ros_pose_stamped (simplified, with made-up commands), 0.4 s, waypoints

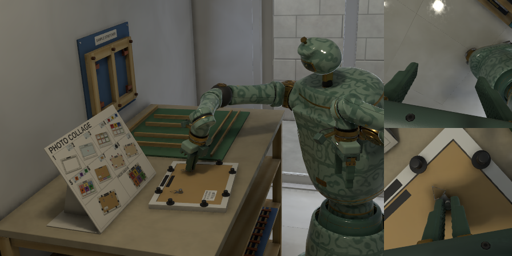R 657 -135 39, 12 -31 -94, -93 -36 0, 11. L 401 363 131, 1 0 -100, -42 -91 0, 86. Base. Camera 1357 1347 791, -41 -84 -35, -89 45 -6
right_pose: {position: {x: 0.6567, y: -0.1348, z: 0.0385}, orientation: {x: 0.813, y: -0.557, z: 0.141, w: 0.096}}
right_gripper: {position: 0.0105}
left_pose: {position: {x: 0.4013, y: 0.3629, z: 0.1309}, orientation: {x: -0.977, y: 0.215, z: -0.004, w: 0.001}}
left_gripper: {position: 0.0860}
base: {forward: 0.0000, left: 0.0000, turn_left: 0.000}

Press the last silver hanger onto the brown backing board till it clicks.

right_pose: {position: {x: 0.6568, y: -0.1352, z: 0.0337}, orientation: {x: 0.813, y: -0.557, z: 0.141, w: 0.096}}
right_gripper: {position: 0.0004}
left_pose: {position: {x: 0.4011, y: 0.3626, z: 0.1311}, orientation: {x: -0.977, y: 0.215, z: -0.004, w: 0.001}}
